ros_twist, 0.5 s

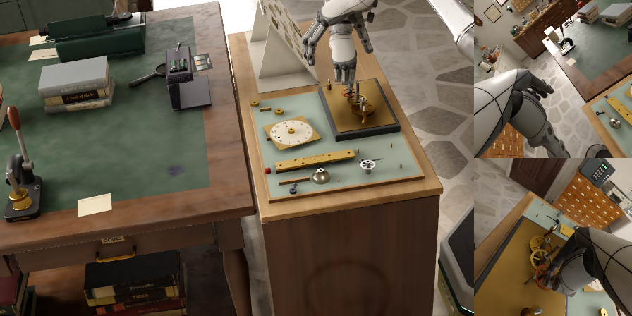R 537 -173 80, 1 2 -100, 16 99 2, 1, tips 16 38 134, 17 62 136, 7 49 68, -11 47 60. L 633 237 435, 0 0 -100, -100 0 0, 104, tips 9 10 133, 25 -112 135, 6 -113 135, -11 -113 131. Base. Camera 861 1533 1172, 1 -80 -60, -99 8 -13

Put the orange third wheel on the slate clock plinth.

right_twist: {linear: {x: 0.000, y: -0.001, z: -0.002}, angular: {x: 0.00, y: 0.00, z: 0.00}}
right_gripper: {position: 0.000}
right_thumb: {thumb_x: -0.002, thumb_y: -0.015, thumb_z: 0.005}
right_index: {index_x: -0.003, index_y: 0.016, index_z: 0.006}
right_middle: {middle_x: 0.000, middle_y: 0.000, middle_z: 0.000}
right_ring: {ring_x: 0.000, ring_y: 0.000, ring_z: 0.000}
left_twist: {linear: {x: 0.000, y: 0.000, z: 0.000}, angular: {x: 0.00, y: 0.00, z: 0.00}}
left_gripper: {position: 0.104}
left_thumb: {thumb_x: 0.000, thumb_y: 0.000, thumb_z: 0.000}
left_index: {index_x: 0.000, index_y: 0.000, index_z: 0.000}
left_middle: {middle_x: 0.000, middle_y: 0.000, middle_z: 0.000}
left_ring: {ring_x: 0.000, ring_y: 0.000, ring_z: 0.000}
cmd_vel: {linear: {x: 0.000, y: 0.000}, angular: {z: 0.000}}
